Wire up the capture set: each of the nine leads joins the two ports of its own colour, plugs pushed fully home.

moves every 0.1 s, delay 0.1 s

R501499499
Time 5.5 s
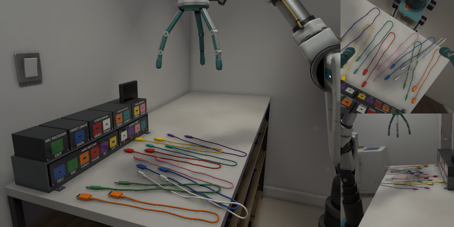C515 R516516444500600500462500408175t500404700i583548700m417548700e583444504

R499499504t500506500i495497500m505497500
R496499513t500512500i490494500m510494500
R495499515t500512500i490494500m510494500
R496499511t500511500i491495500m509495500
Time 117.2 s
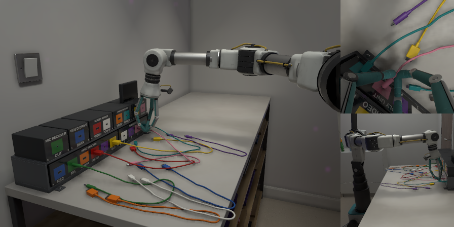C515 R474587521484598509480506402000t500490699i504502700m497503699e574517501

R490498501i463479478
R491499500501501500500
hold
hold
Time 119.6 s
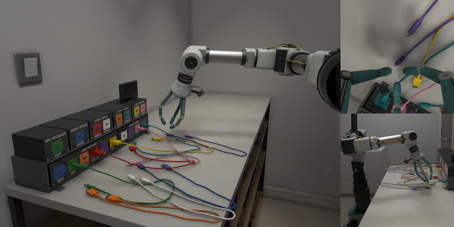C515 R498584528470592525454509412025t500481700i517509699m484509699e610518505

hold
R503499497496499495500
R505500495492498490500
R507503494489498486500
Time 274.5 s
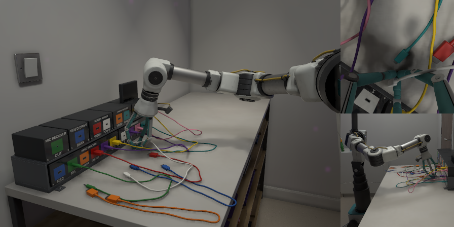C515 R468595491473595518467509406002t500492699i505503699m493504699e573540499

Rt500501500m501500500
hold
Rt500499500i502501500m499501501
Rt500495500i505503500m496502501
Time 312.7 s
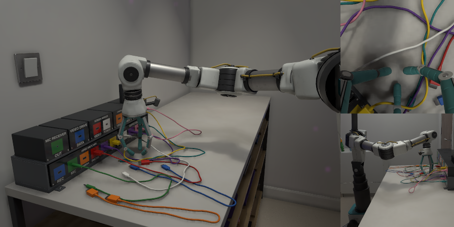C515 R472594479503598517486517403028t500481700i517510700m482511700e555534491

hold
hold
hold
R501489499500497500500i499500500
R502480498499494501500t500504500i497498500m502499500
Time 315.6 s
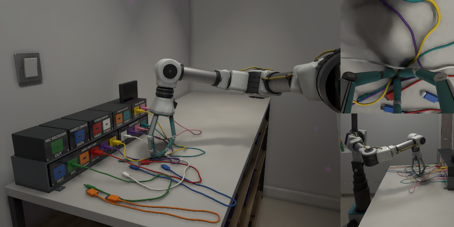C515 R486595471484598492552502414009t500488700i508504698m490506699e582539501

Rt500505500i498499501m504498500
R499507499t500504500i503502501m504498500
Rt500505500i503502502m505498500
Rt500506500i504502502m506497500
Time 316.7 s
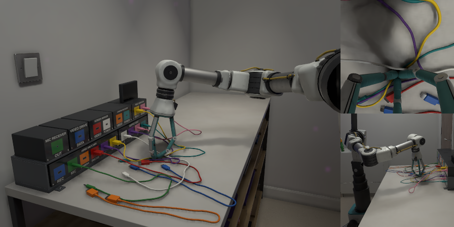C515 R487596472484598493552502414002t500495700i507505697m492505700e582539501

R506500506t500516494
R512499513
R517500517
R519500519
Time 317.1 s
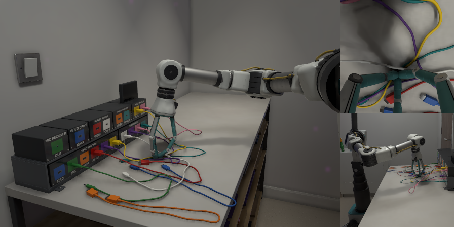C515 R489595474484598492552502414001t500496699i506505697m493505700e586538502

R520500519
R520500518
R521500516
R517500512
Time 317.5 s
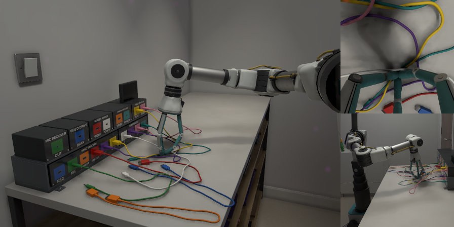C515 R495595480484598492552502414001t500496699i506505697m493505700e594537504

hold
hold
hold
hold
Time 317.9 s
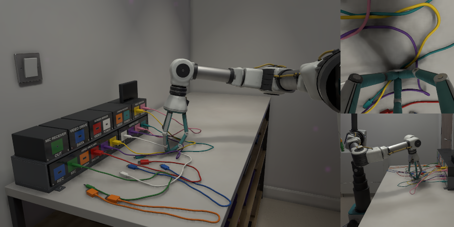C515 R498595483484598492552502414001t500496699i506505697m493505700e597536504

hold
hold
R502500503
R504499507
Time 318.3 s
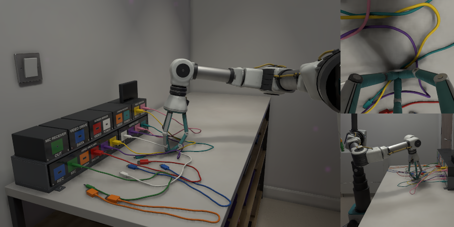C515 R498595483484598492552502414000t500497699i506505697m494505700e597536504

R506499513
R507500517
R507500519
R506500518
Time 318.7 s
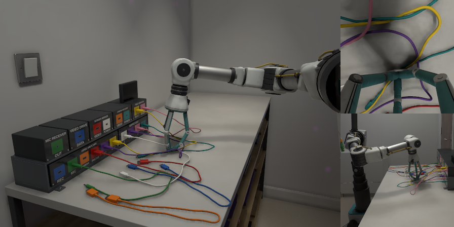C515 R499595488484598492552502414000t500497699i506505697m494504700e599535504

R505500512
hold
hold
hold
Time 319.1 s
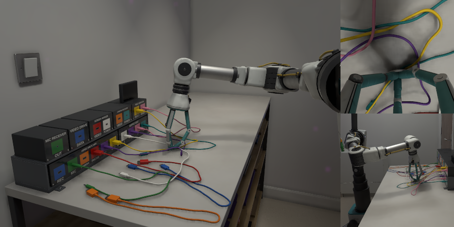C515 R501595491484598492552502415000t500497699i506505697m494504700e601535504

hold
R501499499t500512495i488492496m517489492
R501498499t500503497i495496498m509494495
R501495499t500494499i502500501m499500498
R500491499t500501500i502500501m503497499
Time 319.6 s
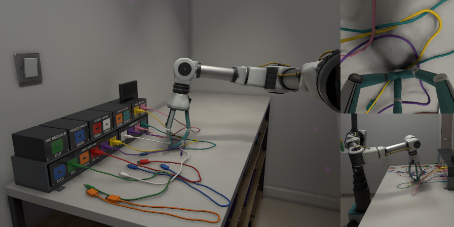C515 R501595492484598492552502414000t500495698i506504698m495504699e601535504

R498484498500499500500t500507499i497498499m508495497
R494478496500499501500t500509499i496497499
R487475492500497503500t500506498i497498499m507495497
R478475489499495505500t500506498i496497499m508494497
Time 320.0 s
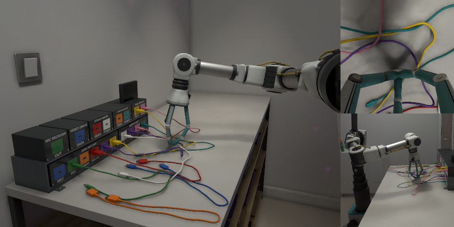C515 R499589491483598492553502415000t500497699i506505698m495504699e599534504

R472480486499494507500e484499499
R478488489499495506500t500505498i497497499m507494497
Rt500506498i495496498m508494496
Rt500508497i494496497m510493495
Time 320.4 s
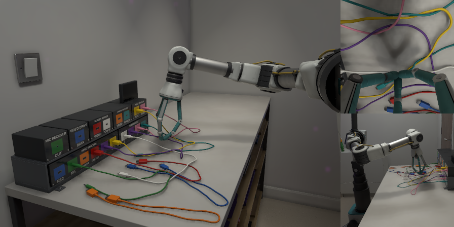C515 R491584488478597490557505418000t500497699i506505698m495504700e594533504

Rt500509497i493495497m511492495
Rt500510496i491494496m513491494
R496498497500499501500t500511496i490493496m514490494
R491497495500498502500t500510496i491494496m513491494
R481497491499496504500t500503499i499499500m504496498
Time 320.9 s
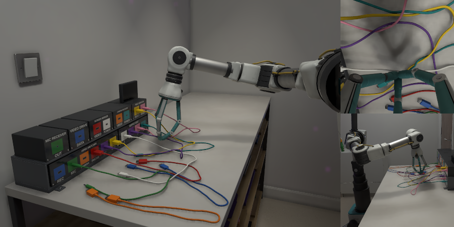C515 R490584487476597489558505419000t500497699i505504698m496504699e593534504

R473498488499495506500
R471500486499496506500
R474502488500497504500m505496498
R482501491i498498499
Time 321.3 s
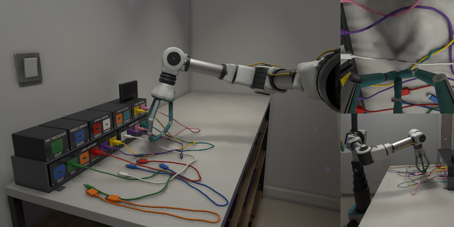C515 R480584483471595487562508422000t500496699i506505699m495504700e587536503

hold
hold
hold
R498499495500506500500t500503498m505497498
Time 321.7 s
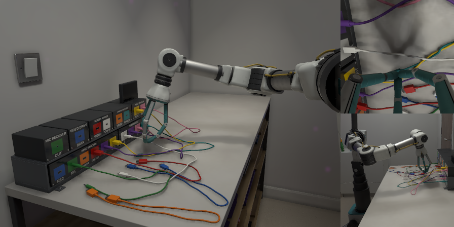C515 R478585482471595487562508422000t500496699i506505699m495504700e585536502

R495500491500513500500
R492500486500519500500
R490499484500522500500t500503499
R490499484501522499500
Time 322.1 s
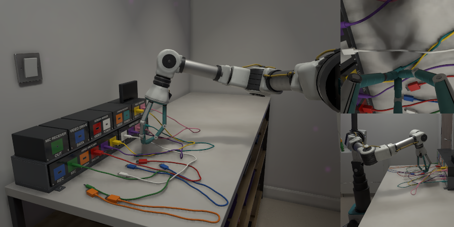C515 R475585479469595492547508412000t500496699i506504699m495505700e583536502

R491499487501519499500
R494499490501513499500
R498499495500507500500
hold
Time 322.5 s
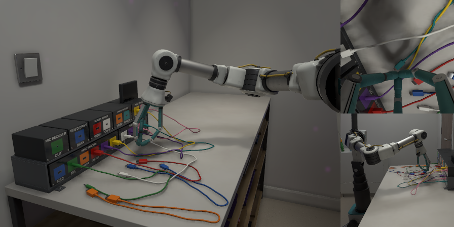C515 R473585476469595498531508405000t500496699i506504699m495504700e579536501

hold
hold
R501504499500498499500
R502510500500496497500
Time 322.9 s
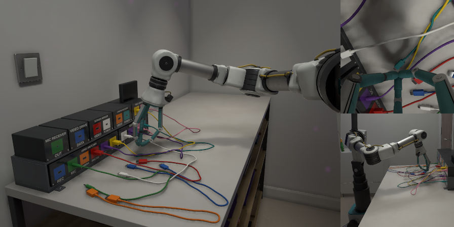C515 R473585476469595498530508405000t500496699i506504699m495504700e579537501

R502516501501495496500
R502517501501494495500m504497498
R502515500501495496500t500498500i501500500m500499499
R502512498500496497500t500489500i506503500m492504499
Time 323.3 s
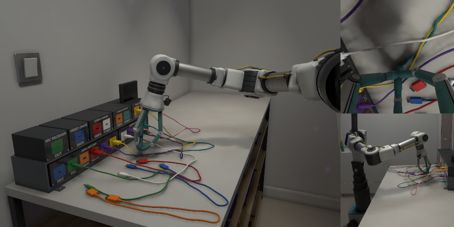C515 R474591477474597497537507407000t500495699i507504699m495504699e577538500

R501507498500498498500t500484500i510505501m487507500
R501503497i509505501
R500501497
Rm498501500
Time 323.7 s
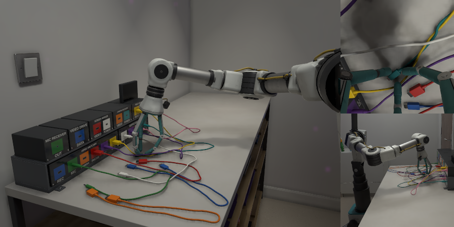C515 R474594476476597496539506408027t500480699i516509699m483511699e577539500

R501501498
Rm500499500
R501500499t500501500
hold
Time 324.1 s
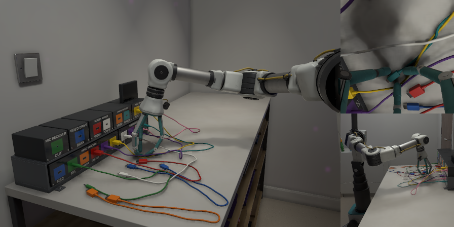C515 R474594476476597496539506408027t500480699i516510699m482510699e577539500

hold
Ri501501500
hold
R499496497500502500500i502501500
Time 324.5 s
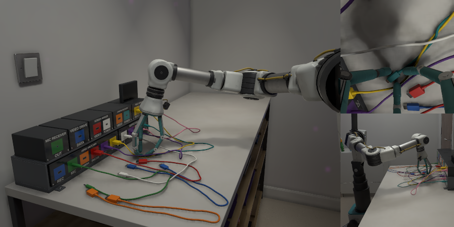C515 R474594476476597496539506408027t500480699i516510699m482510699e577539500

R497491495500504500500
R497493494
R498501495i500499500
R499510497
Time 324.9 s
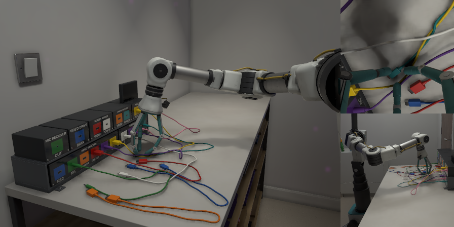C515 R473593475476597497535506407028t500480699i518510699m482510699e575539499

R500515499m501500500
R500512499t500503500i496498500m504498500
R500511500i498499501
R499510500t500503501i503502502m504498500
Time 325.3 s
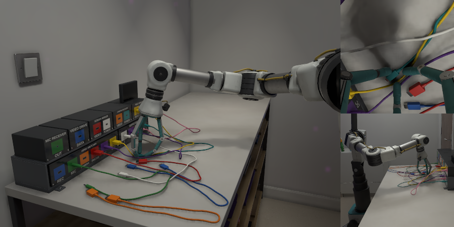C515 R474595475476597497535506407022t500483699i515509697m484509700e575540499

R498510500t500503501m505498500
Rt500504500i505502503m505498500
Rt500506500i506503504m505498500
Rt500501500m506497500
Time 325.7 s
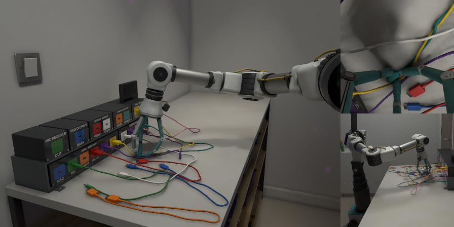C515 R473596475476597497535505407019t500486700i516509696m487507700e575540499

Rm506497499
Rm507496499
Rt500505498i502501502m506497497
Rt500510497i497498501m511494495
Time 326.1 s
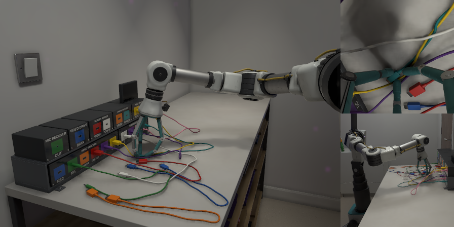C515 R473595475476597497536505407019t500485700i516509696m488507701e575540499

Rt500514496i491495499m516491493
Rt500511496i493496500m515492494
R499505499t500509497i495497501m513493495
R499501500t500508498i496497501m511493496
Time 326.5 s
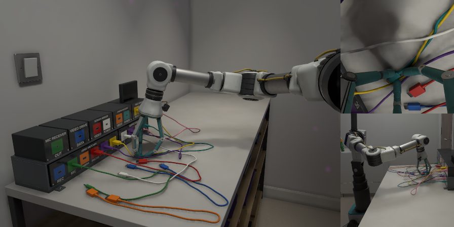C515 R473596475476597497535505407016t500489699i516510696m489507699e575540499

R499500501t500507498i497498501m510494496
R499499503501501501500t500506498m507494498
R499500506501504501500i498498501m506494498
R498500509501507501500m505493498
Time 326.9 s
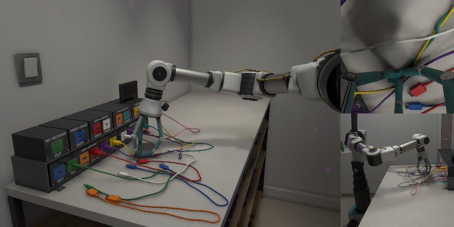C515 R473595476476597497534506406013t500489699i514510697m493508699e575540499

R499500511501510500500t500505499
R499500511501510500500
R499500508
R500500504500504500500m505493498
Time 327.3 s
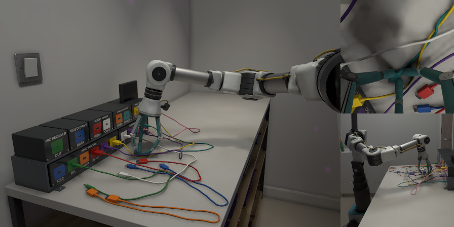C515 R472595479476597500525506403013t500489699i514510698m493508699e575540499

Rt500506498
hold
hold
hold
